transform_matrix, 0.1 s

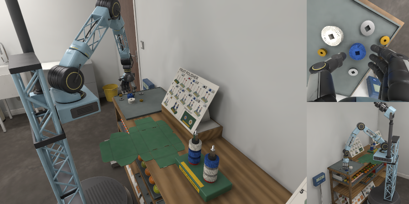R 585 353 68, 0 -1 -100, -16 99 -1, 69, tips 0 -47 176, 30 44 178, 0 45 178, -30 45 178. Base. Camera -86 -1053 740, 48 75 -45, 83 -56 -5
matrix: -0.986 -0.164 -0.003 0.585 -0.164 0.986 -0.007 0.353 0.004 -0.006 -1.000 0.068; gripper: 0.069; thumb: 0.000 -0.047 0.176; index: 0.030 0.044 0.178; middle: 0.000 0.045 0.178; ring: -0.030 0.045 0.178
base: 0.000 0.000 0.000

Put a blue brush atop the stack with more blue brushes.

matrix: -0.986 -0.164 -0.002 0.585 -0.164 0.986 -0.006 0.352 0.003 -0.006 -1.000 0.050; index: 0.030 0.045 0.178
